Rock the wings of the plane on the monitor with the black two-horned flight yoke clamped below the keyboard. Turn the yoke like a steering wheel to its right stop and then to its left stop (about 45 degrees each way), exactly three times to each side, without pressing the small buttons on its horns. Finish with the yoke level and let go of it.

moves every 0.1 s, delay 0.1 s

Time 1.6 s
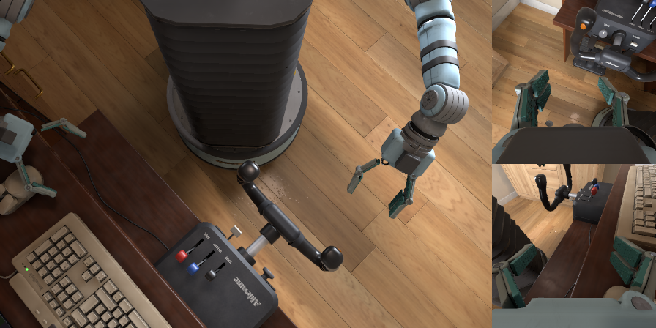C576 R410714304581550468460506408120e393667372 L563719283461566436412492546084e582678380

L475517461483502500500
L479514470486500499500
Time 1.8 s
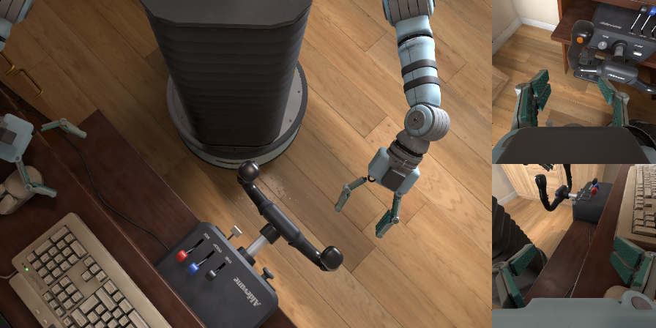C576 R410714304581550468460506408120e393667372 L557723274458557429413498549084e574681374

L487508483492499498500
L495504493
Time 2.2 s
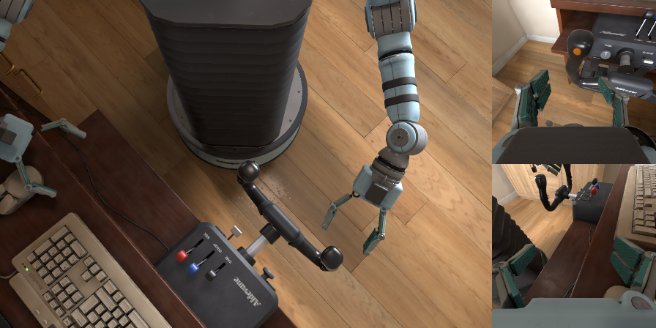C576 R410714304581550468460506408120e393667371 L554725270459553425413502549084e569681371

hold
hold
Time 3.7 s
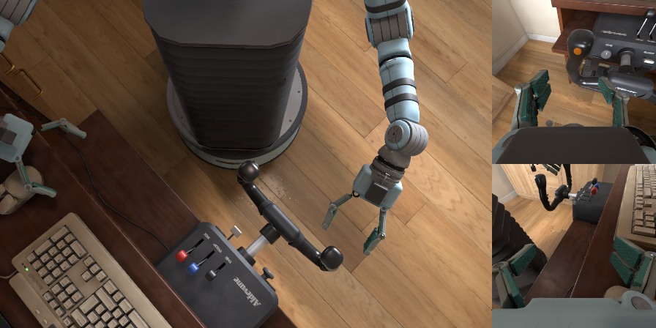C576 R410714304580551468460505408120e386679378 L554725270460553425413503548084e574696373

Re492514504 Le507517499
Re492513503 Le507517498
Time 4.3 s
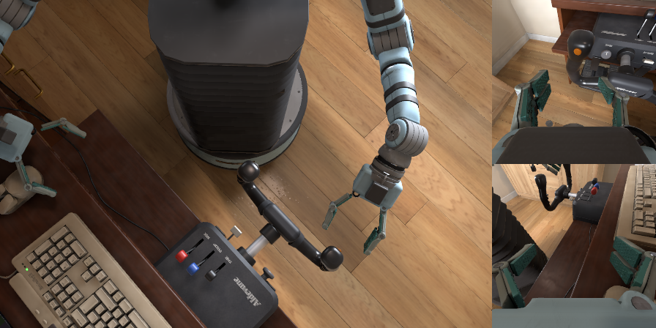C576 R410714304580551468460506408120e381687380 L554725270460553425413503548084e578707372

Re493512501 Le507516496
Re494513500 Le507516495
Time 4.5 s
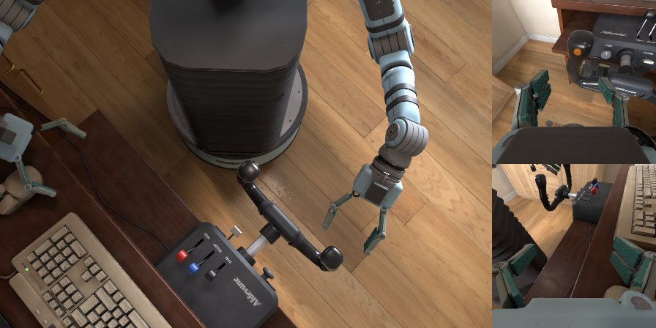C576 R410714304580551468460506408120e380690380 L554725270460553425413503548084e579710371

Re494512500 Le507516495
Re494512500 Le506515494
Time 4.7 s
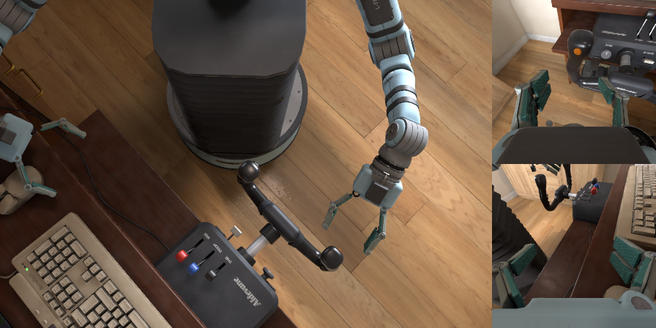C576 R410714304580550468460505408120e379692380 L554725270460553425413503548084e581713370

R500500501e494512500 Le506515494
Re495512499 Le506514494
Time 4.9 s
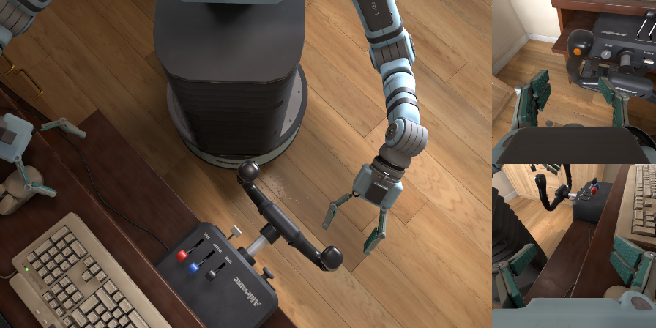C576 R410714304580550468460506408120e377695380 L554725270460553425413503548084e582717368

Re495512498 Le506515494
Re496513498 Le506514493
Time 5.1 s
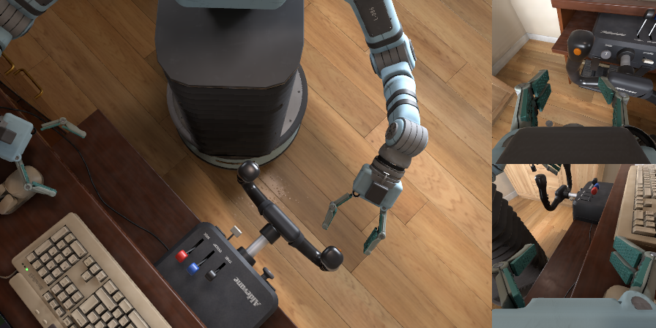C576 R410714304580550468460506408120e376697380 L554725270460553425413503548084e583720367

Re496513497 Le505514493
Re497513497 L500501500e504513493
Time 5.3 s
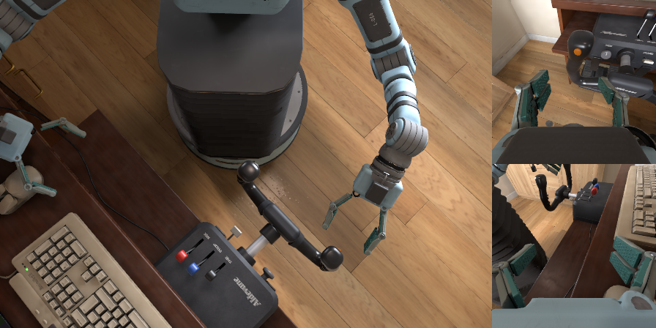C576 R410714304580550468460506408120e375700379 L554725270460553425413502548084e584723365

R501501500e498511497 Le504511494
Re499509498 Le503508496
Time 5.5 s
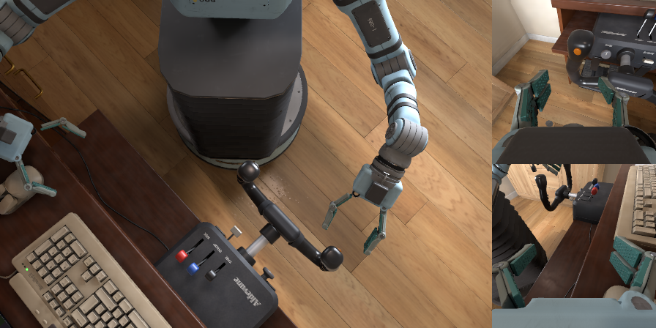C576 R410714304580550468460506408120e375702379 L554725270460553425413502549084e585725364

Re499507498 Le502506497
Re499506498 Le501506497
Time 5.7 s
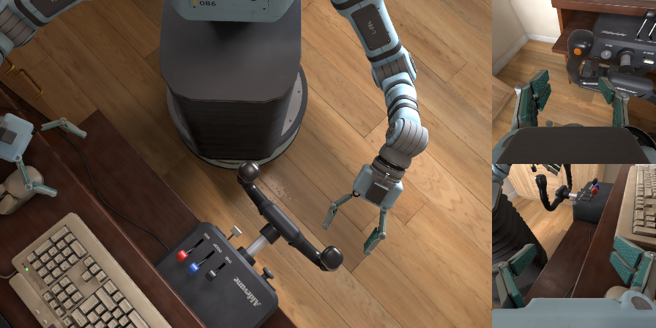C576 R410714304580550468460506408120e374703379 L554725270460553425413502549084e585727363

hold
Re500504499 L500501500e501504499
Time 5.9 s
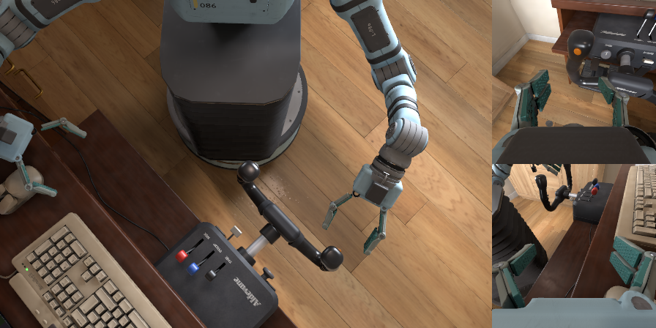C576 R410714304580550468460506408120e374704378 L554725270460553425413502549084e586728362

hold
hold
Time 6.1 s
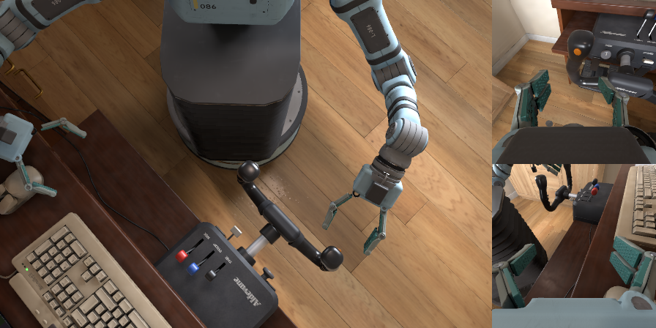C576 R410714304581550468460506408120e374705378 L554725270460553425413502549084e586728362

hold
hold
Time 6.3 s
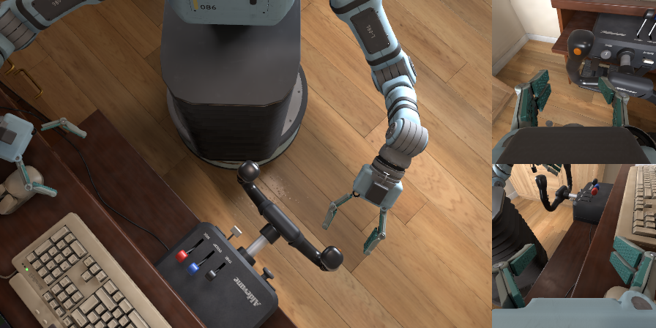C576 R410714304581550468460506408120e374705378 L554725270460553425413503549084e586728362

L498502497
L492511485
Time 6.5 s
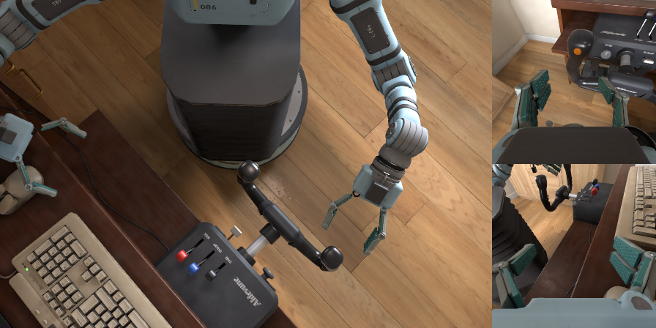C576 R410714304581550468460506408120e374705378 L554725269460553425413502549084e585728362

L485519472499500500500
L482522468
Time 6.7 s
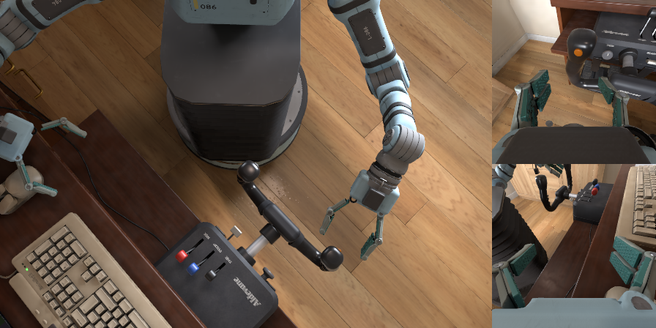C576 R410714304580550468460505408120e374705378 L551729264459552425413502549084e578730358

L484520472
L488514480
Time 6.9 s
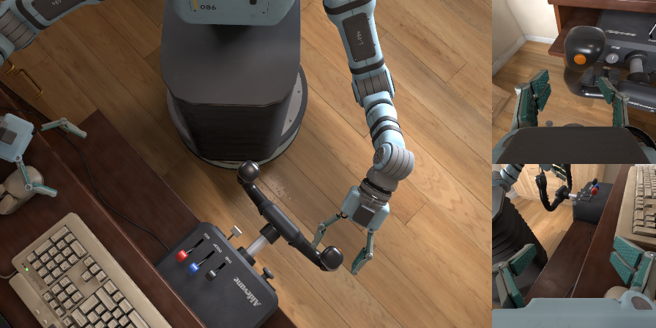C576 R410714304580550468460506408120e374705378 L547734257459552425413502550084e571731354

L493509487500499500500
L497504494
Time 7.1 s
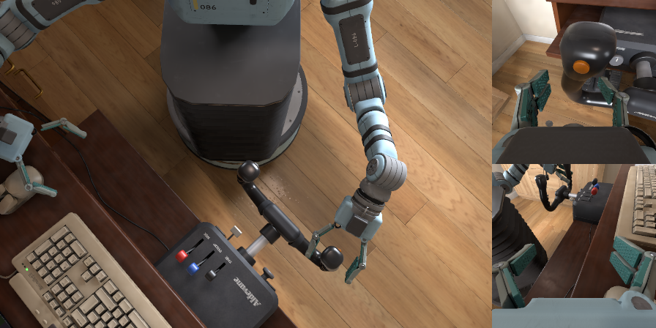C576 R410714304580550468460506408120e374705378 L545736254459552425413502549084e568731352

L499502498
hold
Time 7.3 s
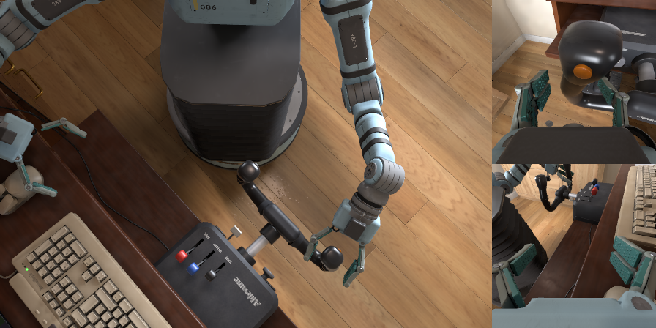C576 R410714304581550468460506408120e374705378 L545736254459552425413502549084e568731351

L500500500500500500460
L500500501500500500460
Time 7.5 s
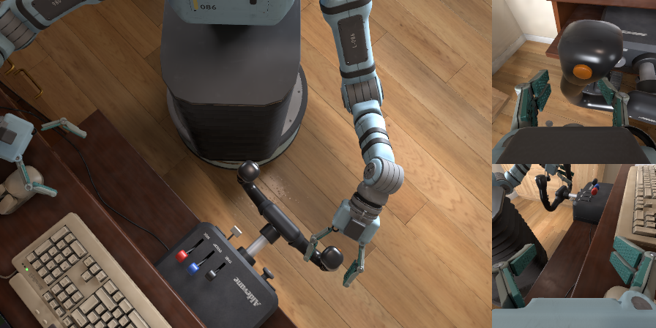C576 R410714304581550468460506408120e374705378 L545736254459552425413502549081e568731351

L500500500500500500460
L500500500500500500460
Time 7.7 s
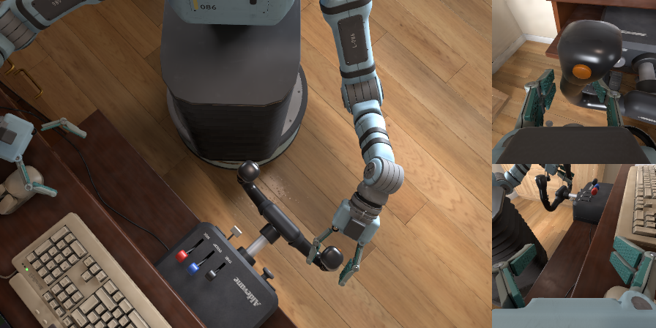C576 R410714304581550468460506408120e374705378 L545736254459552425413502549047e568731351

L500500500500500500460
L499501502500500500466
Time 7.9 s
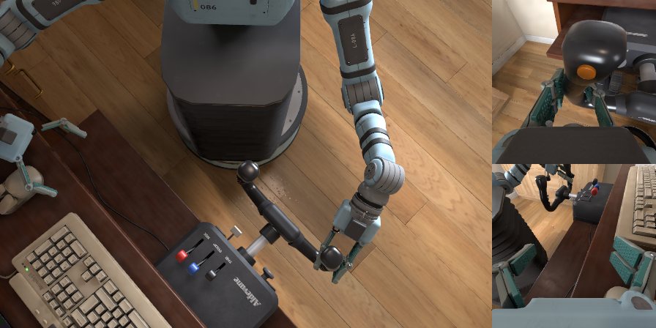C576 R410714304581550468460506408120e374705378 L545736253459552425413502549033e568731351

hold
hold
hold
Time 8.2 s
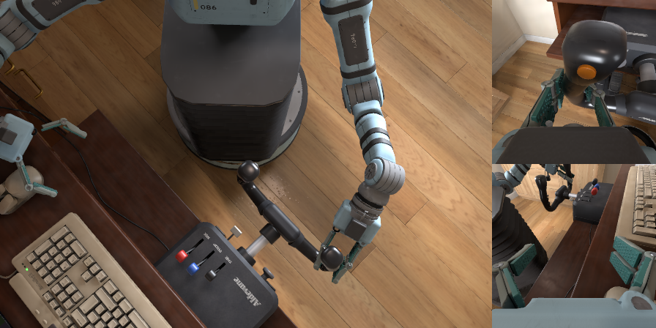C576 R410714304581550468460506408120e374705378 L545736253459552425413502549033e568731351

L497494503496500496500
L495486505491500491500
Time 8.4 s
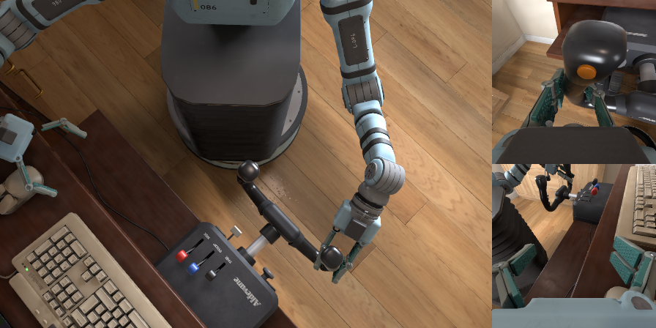C576 R410714304581550468460506408120e374705378 L545735254460551424413505549033e568732352

L493479508486500487500
L490476510483501484500
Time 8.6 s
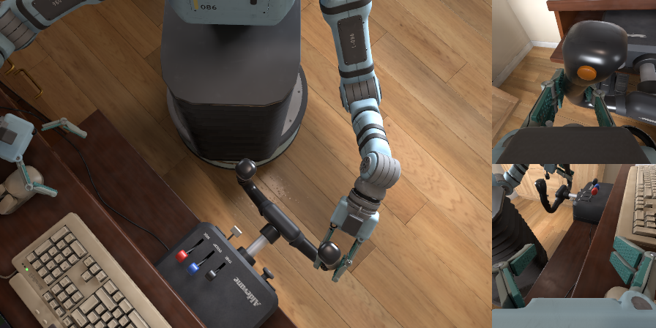C576 R410714304581550468460506408120e374705378 L544730255466547419414518547033e566733353

L487475512481501483500
L486477513481501483500
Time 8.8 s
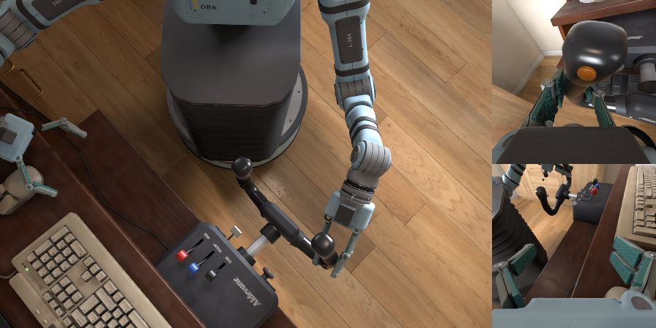C576 R410714304581550468460506408120e374705378 L542724257472540413417535543033e562736356

L484479515481502483500
L483480517481502483500
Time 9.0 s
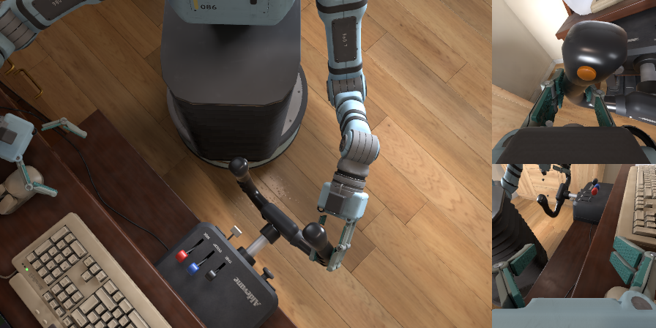C576 R410714304581550468460506408120e374705378 L539719260476531408423551538033e558739359

L483484517483501485500
L485488515486501487500
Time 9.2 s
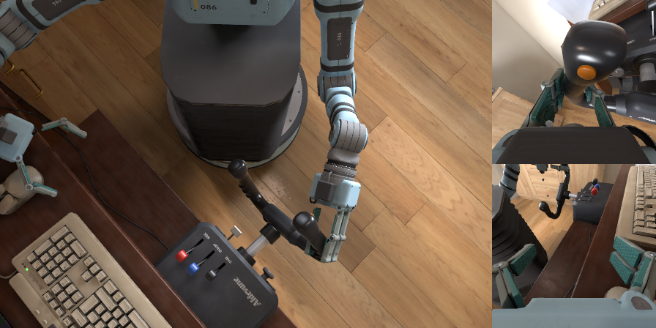C576 R410714304581550468460506408120e374705378 L536715263478522405429564531033e552742363

L490493510491501491500
L494498506495500496500
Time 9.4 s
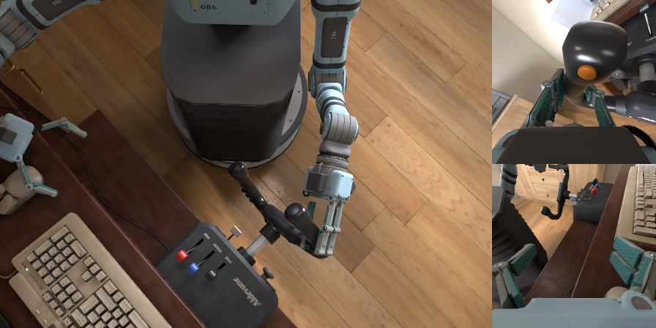C576 R410714304580550468460506408120e374705378 L535714264479518404433569527033e549743365

L496499505497500498500
L498501503499499500500
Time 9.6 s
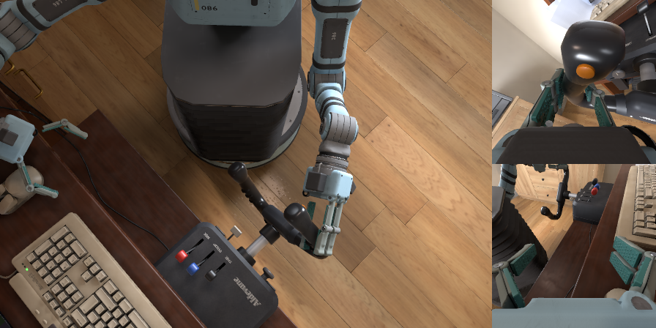C576 R410714303580550468460506408120e374705378 L535714265479518404434570528033e549743365

L504506498505499505500
L510513491512500511500
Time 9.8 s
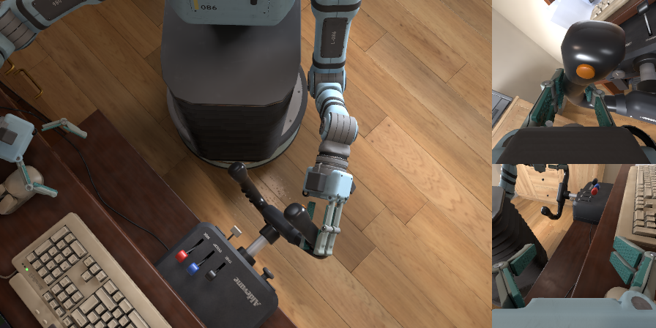C576 R410714304581550468460506408120e374705378 L535714264478519404431567529033e551743364

L514522485517500516500
L515527484520499517500
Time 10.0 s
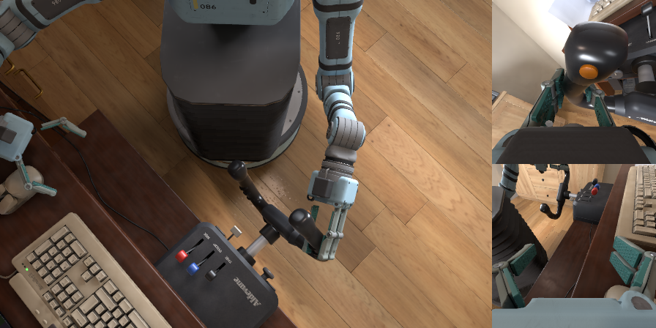C576 R410714304580550468460505408120e374705378 L538718260473528408424553538032e558740360

L514529487520498516500
L512531489520498515500
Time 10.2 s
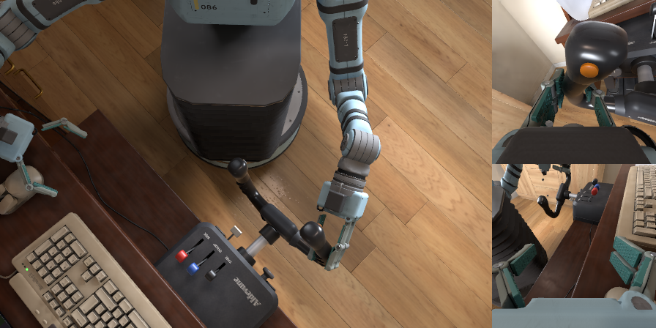C576 R410714304580550468460506408120e374705378 L542724257468538413418535545032e564736356

L510533491521498515500
L508535493521498515500
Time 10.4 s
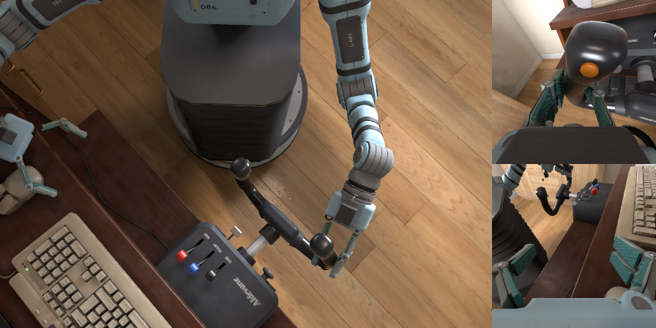C576 R410714304580550468460506408120e374705378 L544730255462545419414516549032e567733353

L505536496521499516500
L503537498521499515500
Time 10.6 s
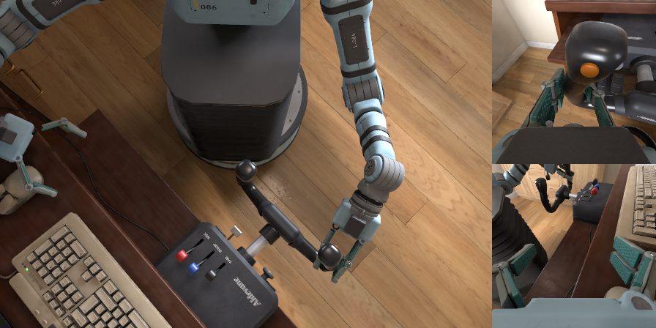C576 R410714304580550468460506408120e374705378 L545737253455551427414496550032e569730351

L500537501522499515500
L498538503522499515500
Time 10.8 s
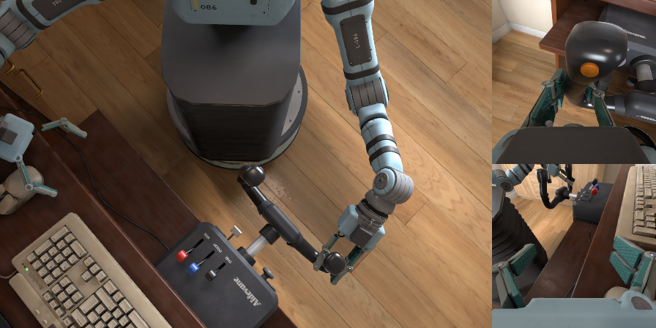C576 R410714304580550468460506408120e374705378 L546744253447555435416476549032e570728348

L495537506522499515500
L493535508521499514500
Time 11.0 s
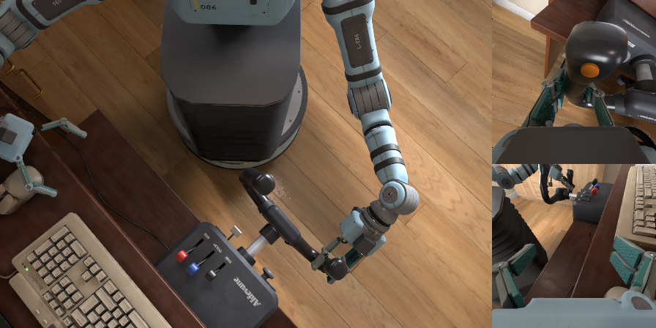C576 R410714304580550468460506408120e374705378 L545751253439556444421458544032e570725345

L491532510520499513500
L491527510517499510500
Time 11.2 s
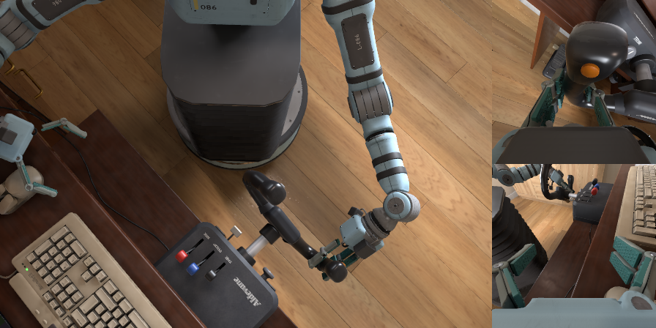C576 R410714304580550468460506408120e374705378 L544758255431555452428442537032e569721341

L492518508512499506500
R499500501 L494510504507499501500
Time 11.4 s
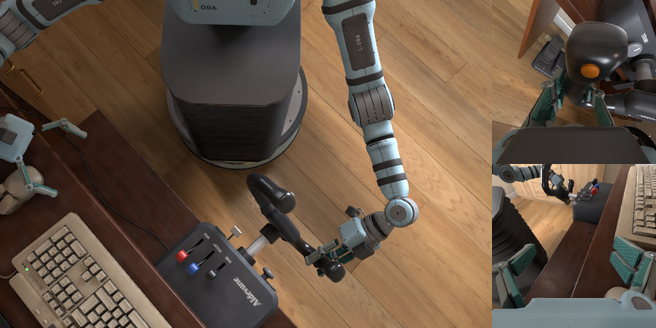C576 R410714304580550468460506408120e374705378 L543761257427553456432434532032e568718338

hold
L497504502
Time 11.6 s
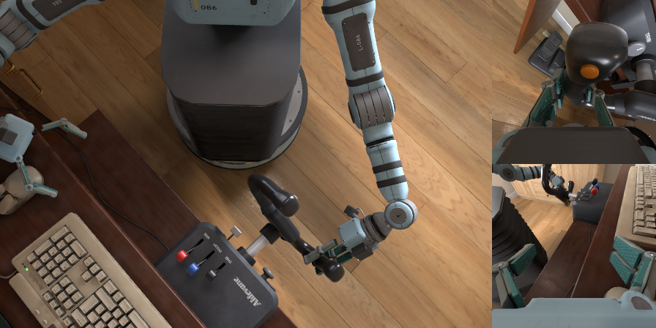C576 R410714304580550468460506408120e374705378 L543762257427554457433433530032e568717337

L497503502
hold
